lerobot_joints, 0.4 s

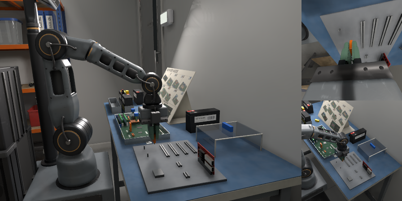R joints 12 -11 131 0 60 79, 339 -59 75, 1 -1 -100, 100 -1 1, 7. Torso joints 402. Base. Camera 152 -783 362, 24 95 -21, 97 -25 -3
{"j1.pos": 11.8, "j2.pos": -11.4, "j3.pos": 131.3, "j4.pos": -0.3, "j5.pos": 59.6, "j6.pos": 79.0, "grip.pos": 7, "t1.pos": 401.6, "forward.pos": 0.0, "left.pos": 0.0, "turn_left.pos": 0.0}

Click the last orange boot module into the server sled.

{"j1.pos": -8.7, "j2.pos": -16.9, "j3.pos": 135.8, "j4.pos": -0.3, "j5.pos": 60.8, "j6.pos": 98.6, "grip.pos": 0, "t1.pos": 401.6, "forward.pos": 0.0, "left.pos": 0.0, "turn_left.pos": 0.0}
